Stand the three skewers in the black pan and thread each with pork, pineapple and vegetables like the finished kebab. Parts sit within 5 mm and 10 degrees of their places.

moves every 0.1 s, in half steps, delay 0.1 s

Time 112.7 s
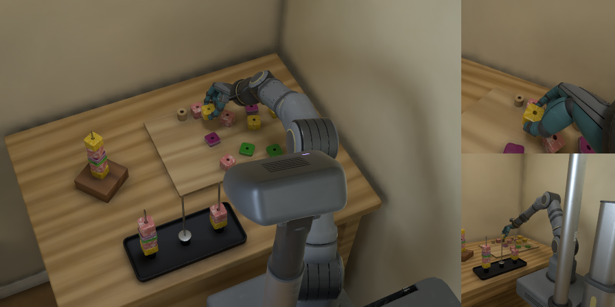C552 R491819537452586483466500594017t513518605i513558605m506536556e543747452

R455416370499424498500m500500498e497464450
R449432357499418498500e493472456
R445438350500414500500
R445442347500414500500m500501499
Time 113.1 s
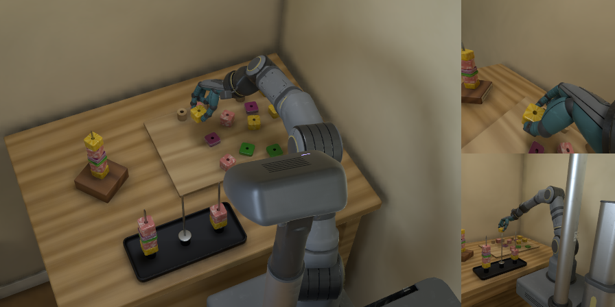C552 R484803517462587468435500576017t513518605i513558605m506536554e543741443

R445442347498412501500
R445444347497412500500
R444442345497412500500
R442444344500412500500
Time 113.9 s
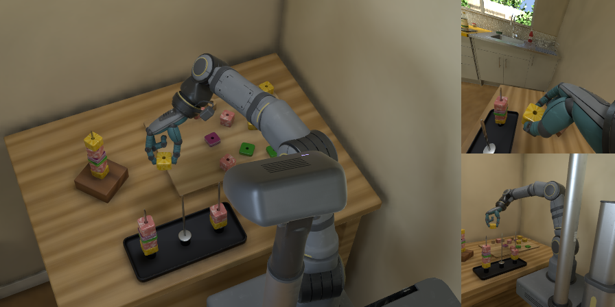C552 R468785467505587451401500490017t513518605i513558605m506537553e538737433

R457494373498454501500
R470500410498474501500
R484502448
hold
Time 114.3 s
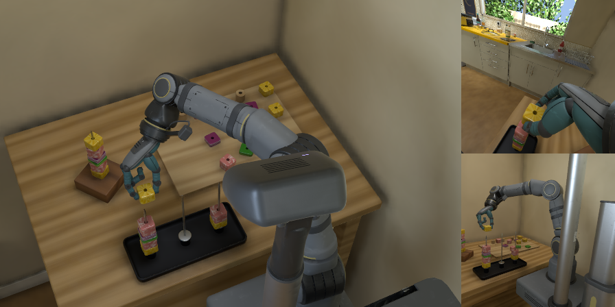C552 R460783445520587455408500460017t513518605i513558605m506537553e534736430

hold
hold
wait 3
R501500504
Rt502509498
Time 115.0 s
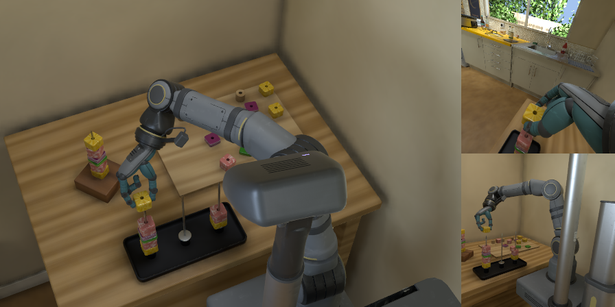C552 R460784442521587454409500458017t513518605i513558605m506537553e534736429

hold
hold
hold
R503510500
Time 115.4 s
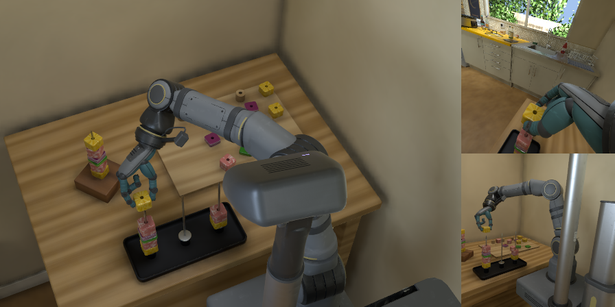C552 R460784442521587454409500458017t514518604i513558605m506537553e534736430

R504522499
R504528499
R504528499
R503528500
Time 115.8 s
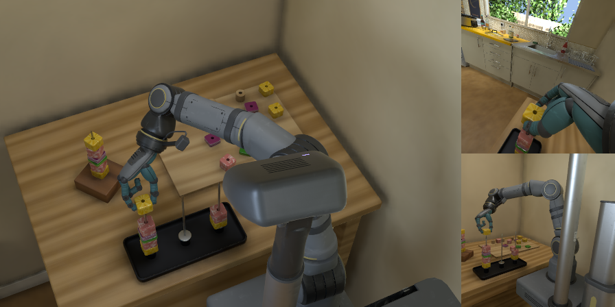C552 R460787442521587454409500458017t514518604i513558605m506537553e534736430

R501532502
R500544500
R500554500
R500552500
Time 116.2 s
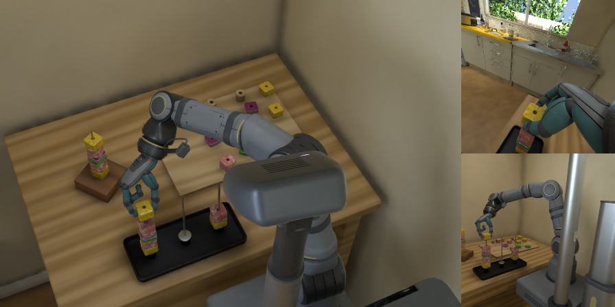C552 R460793442521586454409500458017t514518604i513558605m506537553e534736430

R501544502
R501528502
hold
hold
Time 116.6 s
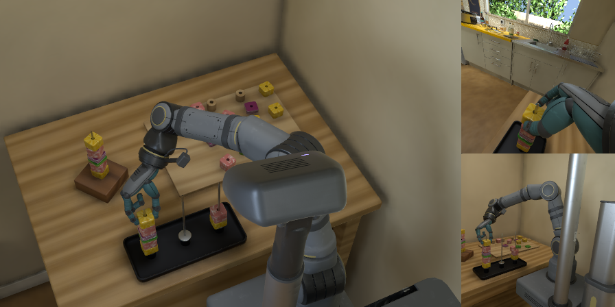C552 R460800442521586454409500458017t514518604i513558605m506537553e533737432

hold
hold
R501500502t500504499i500496499
Rt501500500i500499500
Rt500499500i500501500
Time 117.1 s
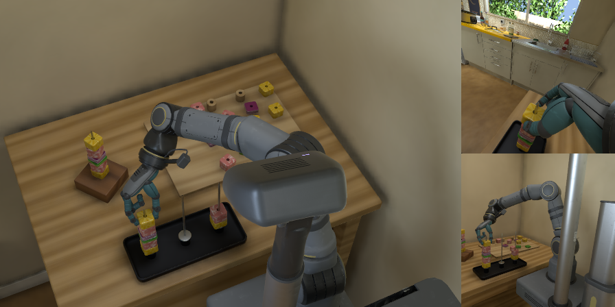C552 R460800442521587454409500458018t514517604i512558605m506537553e533737433

R500498506t500499500i500502500
R492492525500504500500t500498500
R487486553499508498500t500497500i500502500
R500488587497524500500t499495500i500506500m500499503
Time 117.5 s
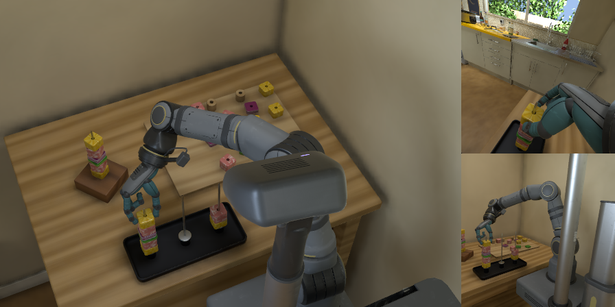C552 R459800444520587454409500459021t514515604i512561605m506537553e533737433

R525496615496538498500t499497500m500500505
R560506628493554498500t499499500m500500505
R584514628490564498500m500500505
R601520624489570499500m500500505
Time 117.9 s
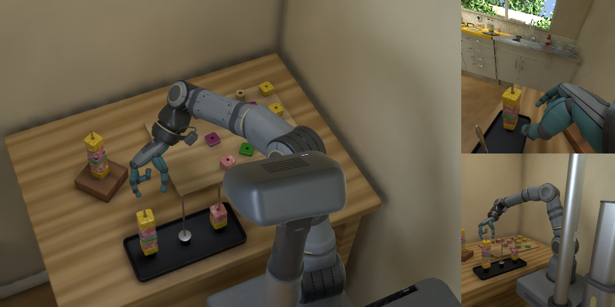C552 R463799461511585448402500480027t513512604i512566605m506537558e534739438

R608522623490572501500
R610522622490572501500
R610524622491572502500
R608524620490572503500
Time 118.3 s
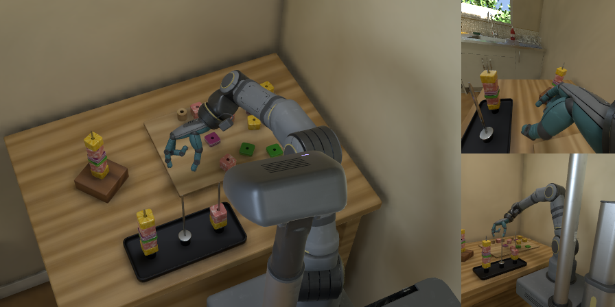C552 R480803481488582443402500520027t513512604i512566605m506537562e541738438

R608524620490572503500
R609524618491572505500
R609524618491572505500
R609524618492572507500
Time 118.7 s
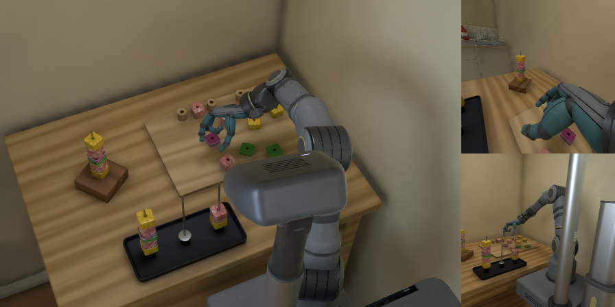C552 R496807501464578449418500558027t513512604i512566605m506537562e547740441

R609524618494572508500
R607524616494572508500
R606526615497570508500
R601538611497566508500
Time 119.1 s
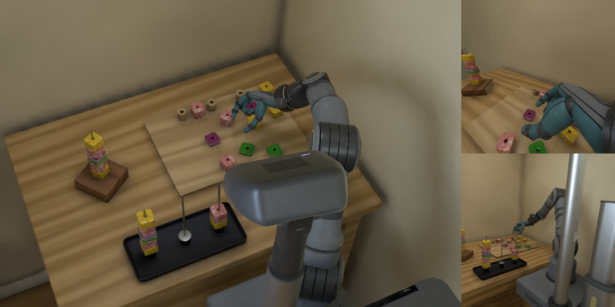C552 R513811521442574465448500585027t513512604i512566605m506537562e552743445

R593550602498556507500
R569562578498542504500
R543564550500526503500
R519548526
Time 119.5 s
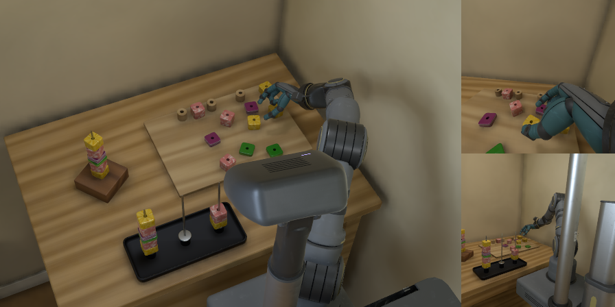C552 R527818537432571482475500597027t513512604i512566605m506537562e557748452

R506526510
hold
R500502500
hold
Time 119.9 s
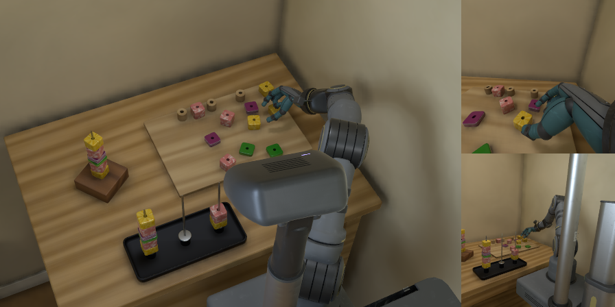C552 R529823539431571485479500598027t513512604i512566605m506537562e559751455

hold
hold
hold
R499500498
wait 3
R486508502
R473516502
R460530503
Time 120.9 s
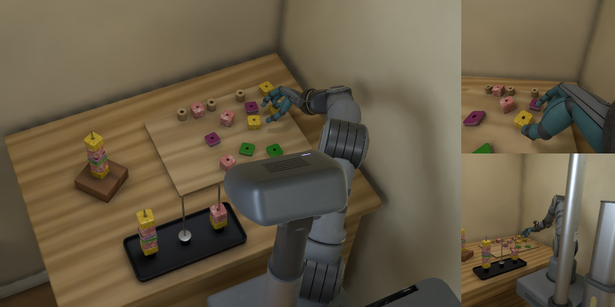C552 R528824539431571485479500598027t513512604i512566605m506537562e558751455

R457540502500502500500
R467546502
R480548501
R493534501
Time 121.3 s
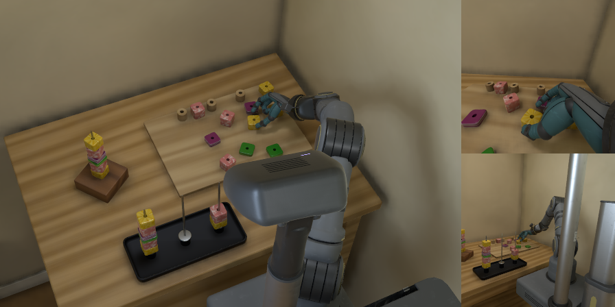C552 R522830539431571486480500598027t513512604i512566605m506537562e557753457

R497518500
hold
R500500500
hold
hold
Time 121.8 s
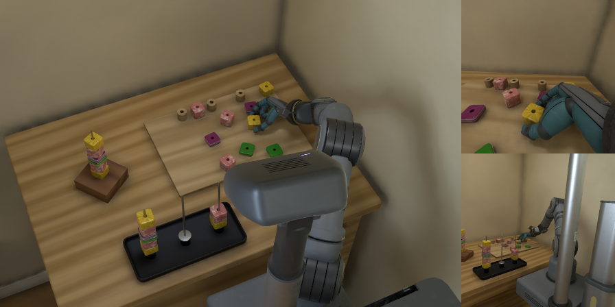C552 R521834539431571486480500598027t513512604i512566605m506537562e558755458

Rt500505500i501495500
hold
Rt500505500i500495500
Rt500504500i500495500
Rt500504500i500495500
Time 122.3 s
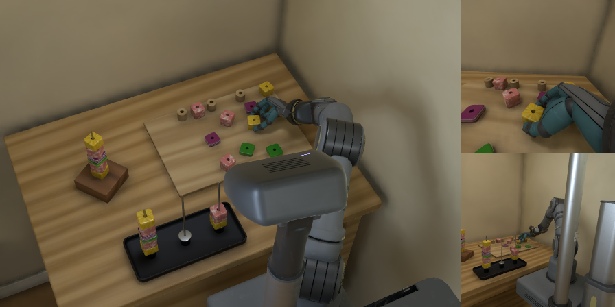C552 R521834539431571486480500598020t513517605i513561605m506537562e558755458

Rt500501500i500497500
Rt500506499i500494499m500500498
Rt500508498i501492498m500500497
R500488500
R500468500t500509498i501491498m500500497
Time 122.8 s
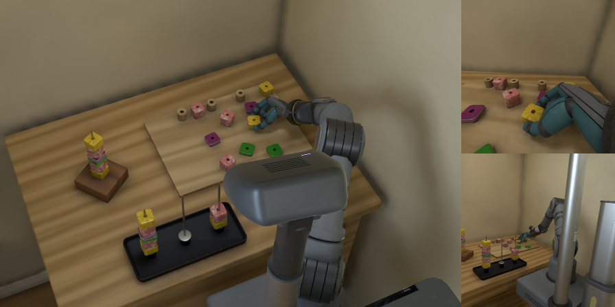C552 R521834539431571486480500598018t513518604i513559606m506537561e558755458

R494438490500498500500
R485412471500494500500m500500497
R472402443500480500500
R457410416500458500500
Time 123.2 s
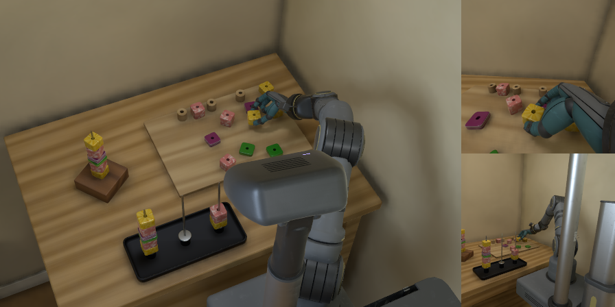C552 R520826538431571485479500598017t512519604i513559605m506537557e556751455

R447426398500438500500m500500498
R442436392499426498500
R443440391497422500500
R443440391497418500500t502509499m500500498
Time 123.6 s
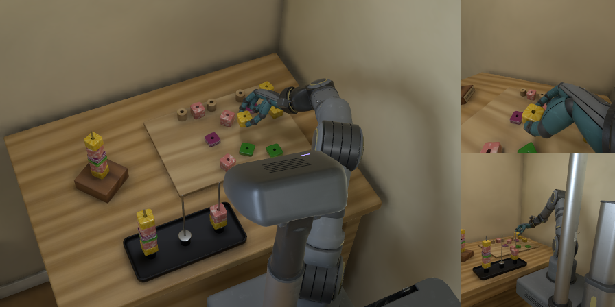C552 R513812522438571467453499588017t512519604i513559605m506537555e554744447

R442442389498418501500
R440442390498416501500
R440442390500418500500
R439442389500416500500
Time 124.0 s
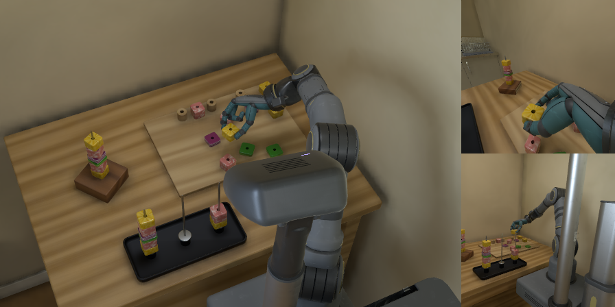C552 R504803504458571443419500559017t513519605i513559605m506537553e551742444

R439440389500418500500
R439440389497418500500
R438442387497418500500
R438446385497418500500
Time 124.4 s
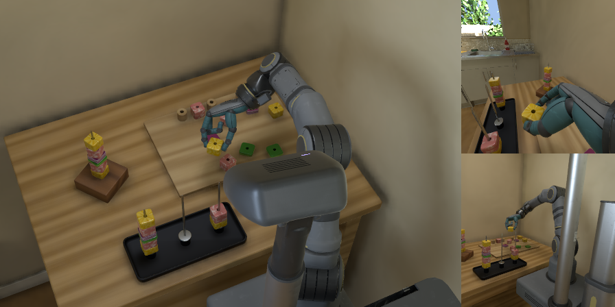C552 R495793485488571431402500517017t513519605i513559605m506537553e546741443

R437452380498420501500
R436462376500422500500
R441474382500436500500
R448486397500454500500
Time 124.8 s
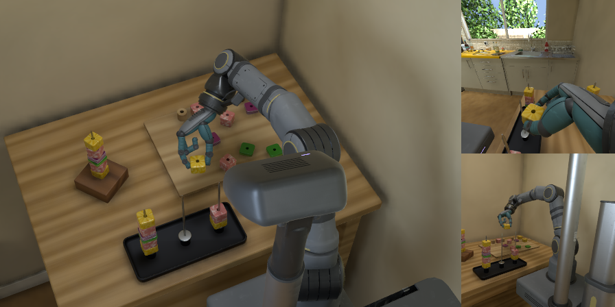C552 R486785466520571432404500472017t513519605i513559605m506537553e540740441

R465496425
R479500457498488501500
hold
Rt500509498m500501500
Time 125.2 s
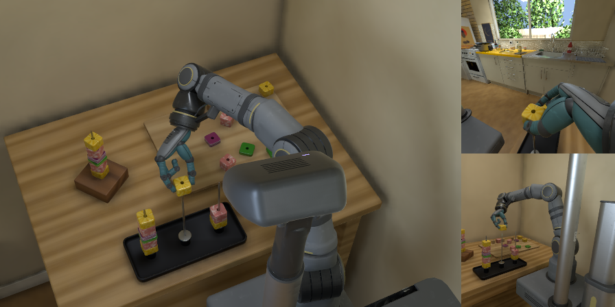C552 R479784452533571438412500453017t513519605i513559605m506537553e537739438

hold
hold
hold
hold
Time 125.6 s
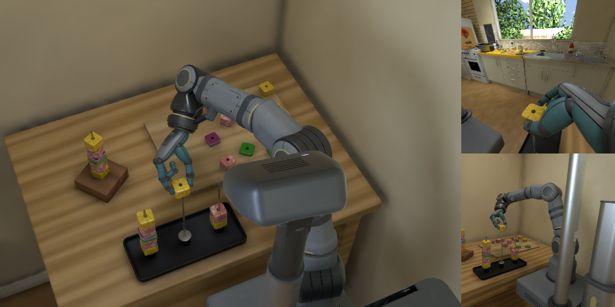C552 R479784451534571438412500452017t513519604i513559605m506538553e536739438

hold
R503498503
hold
hold
R501500502
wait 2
R502512499
R503524497
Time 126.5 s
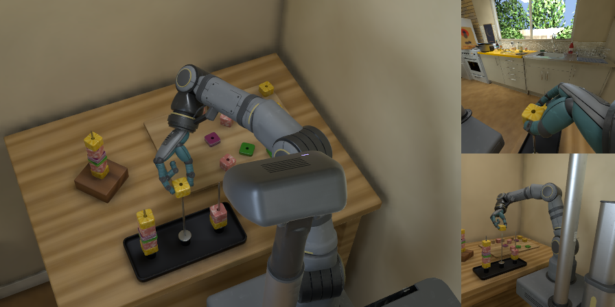C552 R479784451534571438412500452017t513519604i513559605m506538553e536739438

R503532497
R502534499
R500540500
R500550500
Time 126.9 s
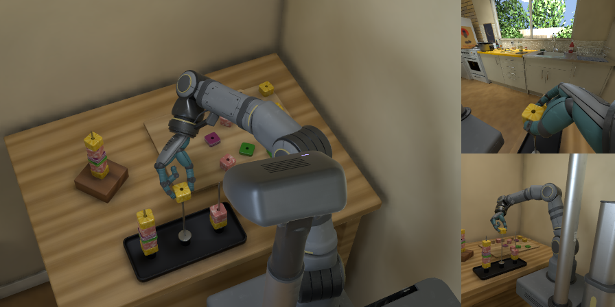C552 R479788451534571438412500452017t513519604i513559605m506538553e536739438

R501572502
R501594502
R501612502
R500620500
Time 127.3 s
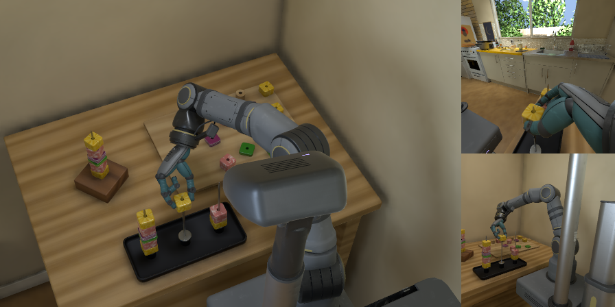C552 R479799451534571438412500452017t513519604i513559605m506538553e536741441

R500620500
R501614502
R501594502
R503570500
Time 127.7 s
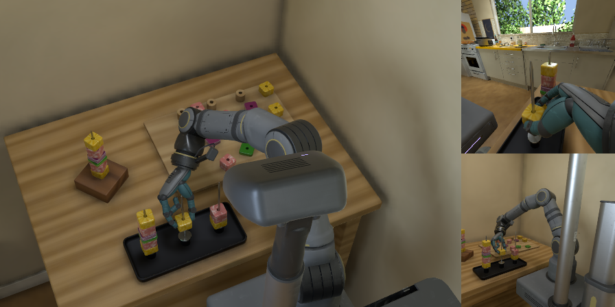C552 R479819451534570437412500452017t513519604i513559605m506538553e533747449

R502542499
hold
hold
hold
